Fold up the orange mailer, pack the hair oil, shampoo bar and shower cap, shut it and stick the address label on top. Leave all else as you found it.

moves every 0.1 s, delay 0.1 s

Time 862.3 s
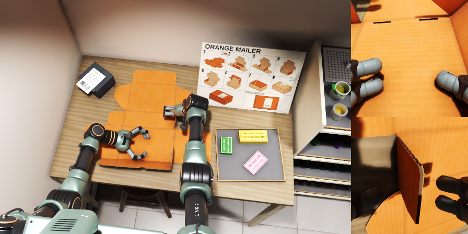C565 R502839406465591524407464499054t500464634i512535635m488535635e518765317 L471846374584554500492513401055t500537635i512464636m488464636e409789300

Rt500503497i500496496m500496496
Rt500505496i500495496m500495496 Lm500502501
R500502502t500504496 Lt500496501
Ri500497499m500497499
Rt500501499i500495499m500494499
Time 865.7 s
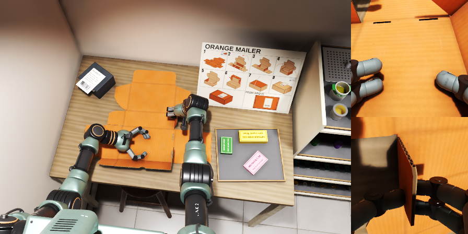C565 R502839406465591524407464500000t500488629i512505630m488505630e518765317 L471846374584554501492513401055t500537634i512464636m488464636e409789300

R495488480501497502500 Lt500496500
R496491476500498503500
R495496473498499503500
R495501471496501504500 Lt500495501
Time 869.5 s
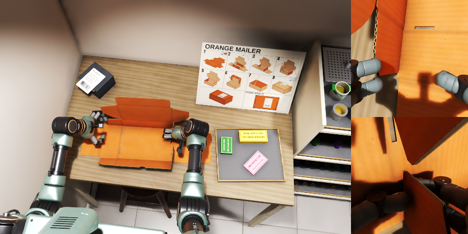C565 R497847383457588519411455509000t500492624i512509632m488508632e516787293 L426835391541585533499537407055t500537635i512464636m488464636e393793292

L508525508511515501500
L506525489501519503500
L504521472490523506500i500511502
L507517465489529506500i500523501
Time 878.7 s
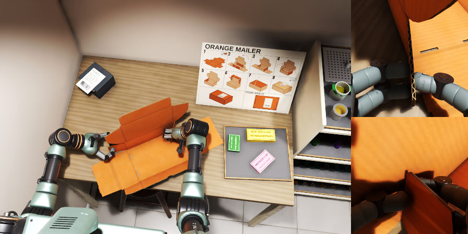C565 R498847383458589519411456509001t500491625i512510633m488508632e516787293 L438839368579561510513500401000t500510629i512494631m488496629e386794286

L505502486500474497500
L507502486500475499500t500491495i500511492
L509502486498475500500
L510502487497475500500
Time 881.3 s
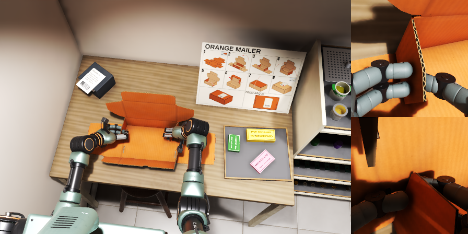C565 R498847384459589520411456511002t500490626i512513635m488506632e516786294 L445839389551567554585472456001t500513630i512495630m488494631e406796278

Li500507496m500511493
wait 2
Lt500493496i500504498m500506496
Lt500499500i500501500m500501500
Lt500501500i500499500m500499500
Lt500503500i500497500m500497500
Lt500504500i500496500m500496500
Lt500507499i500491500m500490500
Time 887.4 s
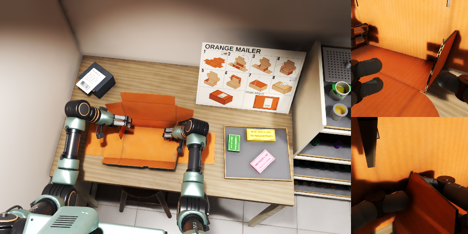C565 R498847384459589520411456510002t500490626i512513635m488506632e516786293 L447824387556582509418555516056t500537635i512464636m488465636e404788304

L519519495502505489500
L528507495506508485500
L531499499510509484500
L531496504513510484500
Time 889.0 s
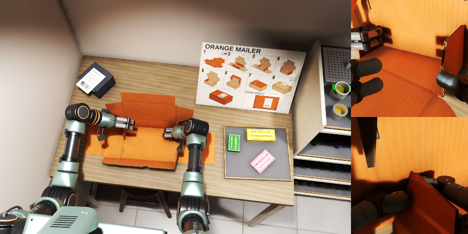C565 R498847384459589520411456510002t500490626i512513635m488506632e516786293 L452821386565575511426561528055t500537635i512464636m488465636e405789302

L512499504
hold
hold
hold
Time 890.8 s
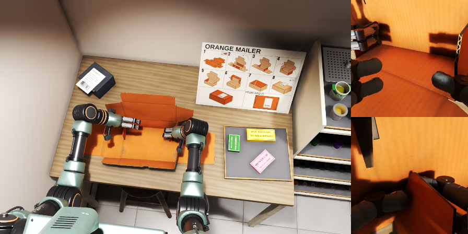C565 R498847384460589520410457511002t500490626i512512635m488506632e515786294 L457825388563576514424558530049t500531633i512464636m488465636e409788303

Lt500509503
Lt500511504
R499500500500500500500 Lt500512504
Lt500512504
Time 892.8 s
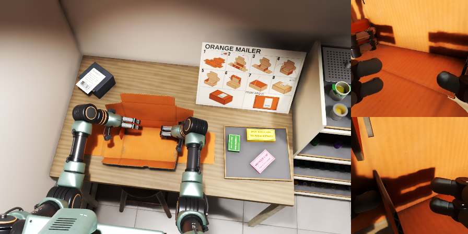C565 R498844384459589520410457510050t500461629i512528631m488528631e515786294 L457824388563577514423557530056t500537634i512464636m488465636e409788302

R511493496t500499501 Lt500510503
R507483497t500503501
R502472498t500510499
R504459497t500512499
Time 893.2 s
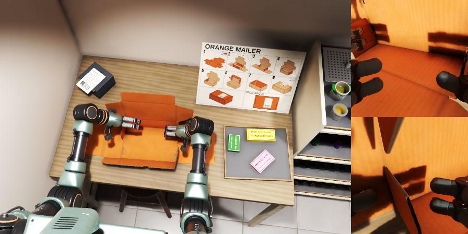C565 R501839382457588519411455510052t500459631i512528631m488528631e518787292 L457824389562577514423556530055t500537634i512464636m488465636e409788302

R509450495498501501500
R516463492492510508500t500505499
R523488490485521516500
R525502490480526521500
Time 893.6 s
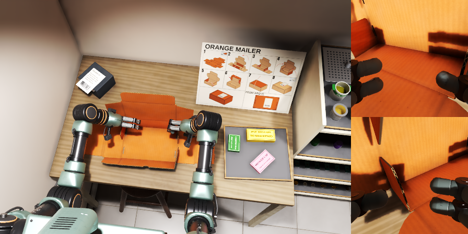C565 R506823379453586518417450523041t500470630i512528631m488528631e522787292 L457824389562577514423557530055t500536634i512464636m488465636e409788302

R523505491478526523500
R518506492477525524500
R513508493476523523500
R506514495474521523500
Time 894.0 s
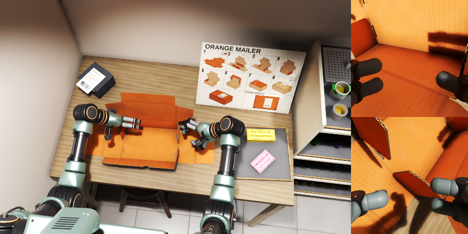C565 R515825375432572513452443567041t500470630i512528631m488528631e537785290 L457824389562577514423557530055t500536634i512464636m488465636e409788302

R498520496473520523500
R491526497473519521500
R487531498472519519500
R487526500477514514500
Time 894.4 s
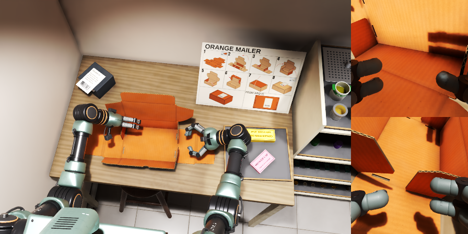C565 R513833373415551511492467594041t500470630i512528631m488528631e540782293 L457824389562577514423557530055t500536634i512464636m488465636e409788302

R490516500486507508500
R494509501492503503500
R495508500494502502500
R495509501494503503500
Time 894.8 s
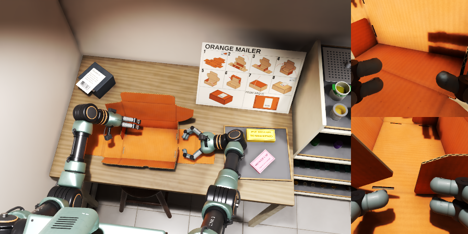C565 R510840373410543511506487599041t500470630i512528631m488528631e539777301 L457824389562577514423557530055t500536634i512464636m488465636e409788302

R494508501493503503500e499473530
R495504500494501502500e500473527
R497501499e500486513
hold
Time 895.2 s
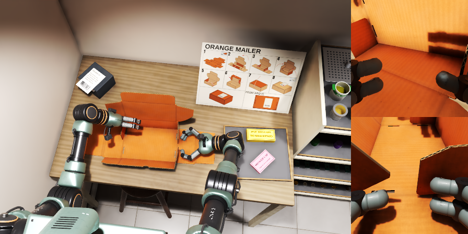C565 R508842373409540510509496600041t500470630i512528631m488528631e538768310 L457824389562577514423557530055t500536634i512464636m488465636e409788302

hold
hold
hold
hold
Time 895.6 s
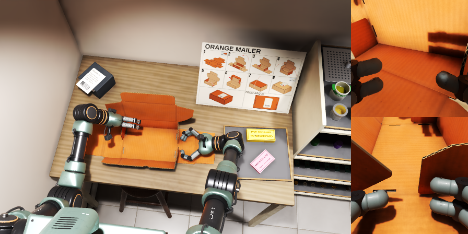C565 R508842373409540510509496600041t500470630i512528631m488528631e538768311 L457824389562577514423557530055t500536634i512464636m488465636e409788302

R500500500
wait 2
Lt500512503
Rt500496503i500504503m500504503
Rt500478509i500522510m500522510
Rt500454508i500550509m500550509
Rt500440496i500559498m500559498
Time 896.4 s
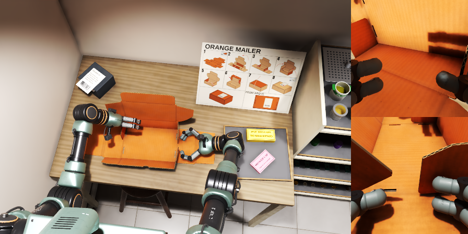C565 R508842373409540510509496600054t500464634i512535635m488535636e538768311 L457824389562577514423557530055t500536634i512464636m488465636e409788302

Rt500453489i500548489m500548489
hold
Rt500488492i500513492m500513492
hold
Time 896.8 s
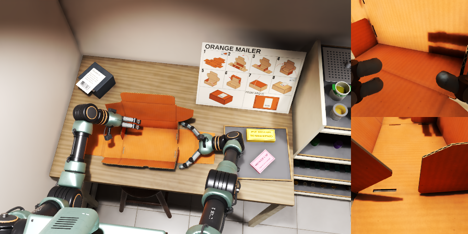C565 R508842373409540510509496600126t500404630i512597633m488597633e538768311 L457824389562577514423557530055t500537634i512464636m488465636e409788302

Rt500498499i500500499m500501499
R495501502501501500500t500504504i500494504m500494504e497511491
R488501502i500494503m500494503e493523480
R482502500501500500500t500505504i500494503m500495503e490524480
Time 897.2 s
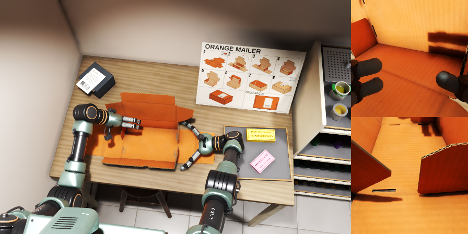C565 R507842373409540510509495599126t500400628i512598632m488600631e538769310 L457824389562577514423557530055t500537634i512464636m488465636e409788302

R481501500502500500500t500506505i500495503m500495503
R486501503501500500500t500503502i500499501m500499501
R491501504499500500500t500505503i500497502m500497502
R494500506498500500500t500506504i500496503m500497502 L500506500499501498500
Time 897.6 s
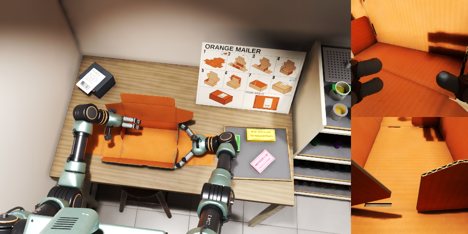C565 R501843373409540511509494599126t500404632i512593634m488593634e534777303 L457824388562577514423557530055t500537634i512464636m488465636e409788302

R494500506497500500500 L500500500500500499500
R495499505i500497502m500497501 L498493498500500499500
Rt500506504i500495503m500496502 L494488493t500505501
Rt500504503i500496502m500498501 L491483490t500499500
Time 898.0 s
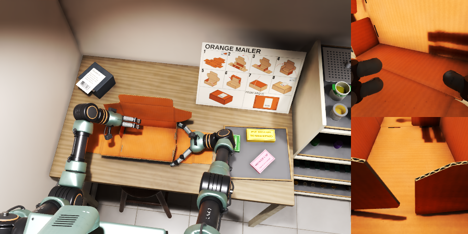C565 R499844376409540509508497600126t500408634i512591636m488590636e534771310 L457823389562577515423556530064t500546637i512464636m488465636e410788302

Rt500503502 L491482489t500492498
Rt500501501i500496502m500501499 L494487493t500491498
R500498498i500497502
Rm500502499 L499499500t500496499
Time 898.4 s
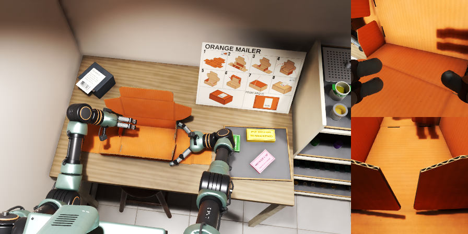C565 R499843376409541509509497600126t500408634i512591636m488588637e534771310 L454817385562577515423557530059t500541636i512464636m488465636e407790300

Rt500501500
Ri500497502
hold
Rt500503502i500496502m500499500
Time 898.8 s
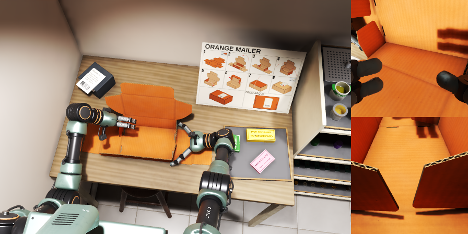C565 R499844376409541509509497600126t500406633i512592635m488591636e534771310 L453817386563577514424557530055t500537634i512464636m488465636e407790300

Rt500506504i500493504m500497501 L499499498
Rt500507505m500497502
Ri500493504
Rt500505503
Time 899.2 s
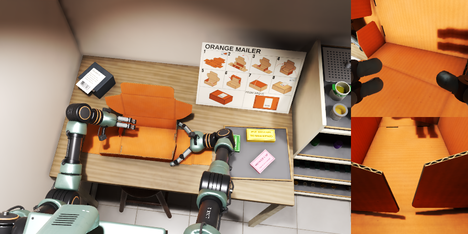C565 R499843376409541509509497600126t500408634i512591636m488588637e534771310 L453817385563577514423557530055t500537634i512464636m488465636e407790300

Rt500503502i500495503
Rt500501501i500496502m500501499
Ri500497502m500502498
Rt500501500m500503498 L502505504499502499500
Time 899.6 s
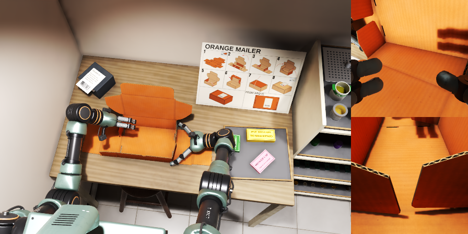C565 R499843376409541509509497600126t500408634i512590636m488587638e534771310 L453817385563577514423557530055t500537634i512464636m488465636e407790300

Ri500498501 L504514512499504498500
Ri500498501 L504517512499503498500
Rt500503502i500497502 L502515505
Rt500506504i500494504m500497502 L500512499
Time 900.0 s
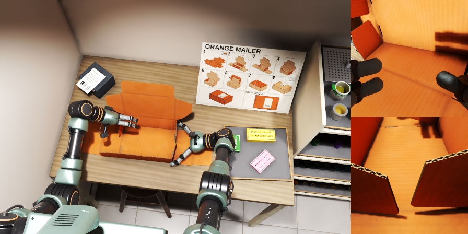C565 R499844376409541509509497600126t500407633i512591635m488590636e534771310 L455822389565576510426559532055t500537634i512464636m488465636e406787304

L499513497t500502501
R498499499501501500500 L500512498500500500500t500504502
R496500501500502500500t500503502i500497502m500499500 Lt500507503
R494500501500503500500t500502502i500499501 Lt500509503
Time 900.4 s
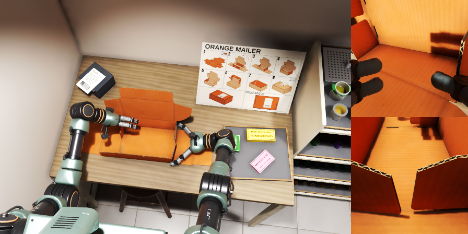C565 R499843375409541510509497600126t500409635i512588637m488588637e534771309 L455824389564576512425558533049t500531632i512464636m488465636e407787304

R493499502t500501501m500502499 Lt500511503
R495499500500502500500t500501501 L499506498t500511503
R497499501i500499500 Lt500511503
Rt500502501i500500499 L499502498t500511503
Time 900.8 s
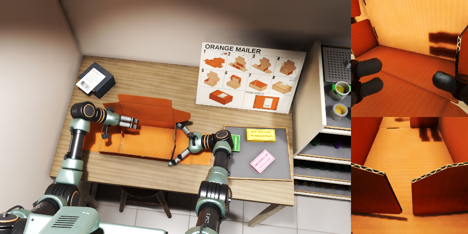C565 R497843376409541512512497599126t500408635i512588638m488589637e532777303 L455825389564576512425557533051t500533633i512464636m488465636e407787304

Ri500501499 L499496498t500512503
Rt500501501m500501500 L496491496t500511502
L493486493
L491483491t500502500
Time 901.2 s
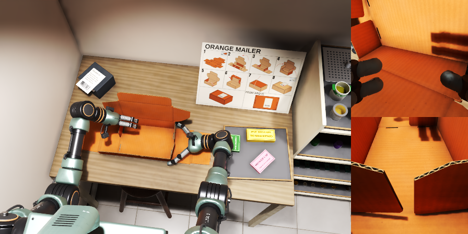C565 R497843376409540512512497599126t500408635i512590636m488590636e532777303 L454823389564576511425558533062t500543636i512464636m488465636e406788304

Ri500497502 L491482491t500495499
Rt500502501 L493487493t500492498
hold
Lt500496499
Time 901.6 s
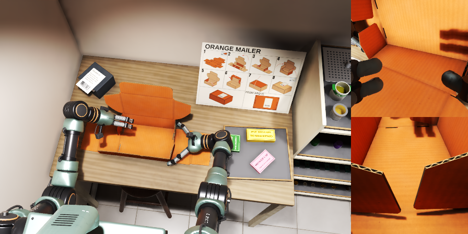C565 R497843376409541513513497599126t500407634i512592635m488591636e532778303 L451817386564576511426559532060t500541636i512464636m488465636e404789302

Rm500500499
hold
hold
Rt500504503i500494504m500499501 L492498492494493502500t500496497i500505495m500505495
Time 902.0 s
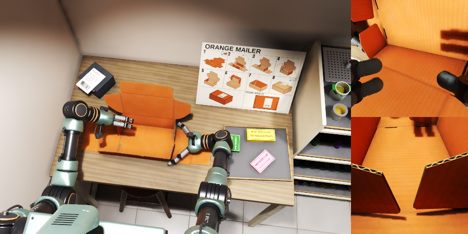C565 R497843376409541513513497599126t500407633i512592635m488590636e532778303 L451817386565576511426559532056t500537635i512464636m488465636e404789302

Rt500509505i500490506m500495503 L483497485488484503500t500495495
R500499498t500514508i500485508m500490505 L476497478484477504500
R499500498t500517509i500483509m500488506 L473498474482472505500t500498498
R499501498i500485507 L474499472482469504500t500501502i500501499m500501499
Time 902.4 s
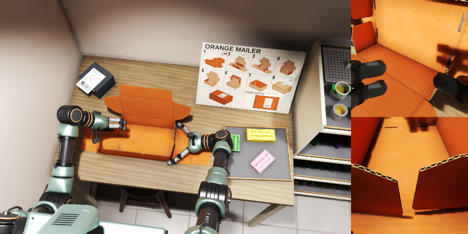C565 R497843376409540513513497599126t500412637i512587638m488584639e532777303 L443816379558581512419558501046t500533630i512469631m488470631e401791297

R499502498t500513507i500487506m500492504 L476501472484468503500t500497501i500504499m500503499
R499503498t500513507m500492504 L481504477488473502500t500500501i500501500m500501500
L487505482492479501500t500497499i500502499m500502499
Rt500514506m500491504 L493503490495488500500t500500498i500498500m500498500
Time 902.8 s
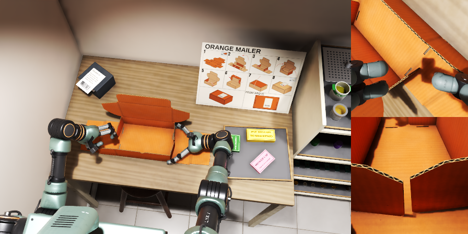C565 R497843376409540513512497599126t500414638i512583640m488582641e533776305 L434817368548586518426551455043t500532631i512471630m488471630e397795286

Ri500489505m500490504
R500503498 L500500500500500500500
R501503498 Lt500501500
R503503498
